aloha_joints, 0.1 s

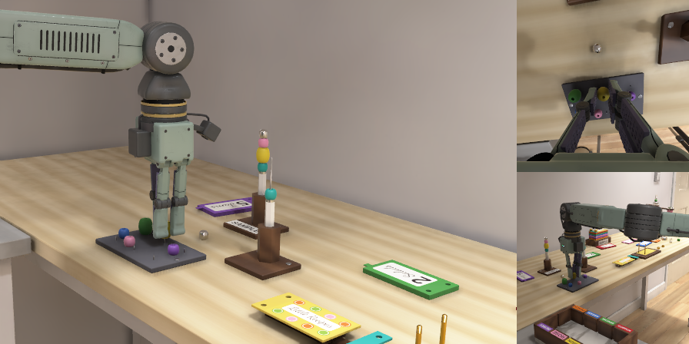R joints -48 100 93 95 81 86 -9, 762 -1 40, 0 0 -100, -62 -79 0, 18. Torso joints 584. Camera -115 -447 343, 92 32 -23, 34 -94 3
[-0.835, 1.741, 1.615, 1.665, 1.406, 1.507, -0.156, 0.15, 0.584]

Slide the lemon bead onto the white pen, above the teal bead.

[-0.819, 1.779, 1.578, 1.653, 1.365, 1.544, -0.166, 0.13, 0.584]
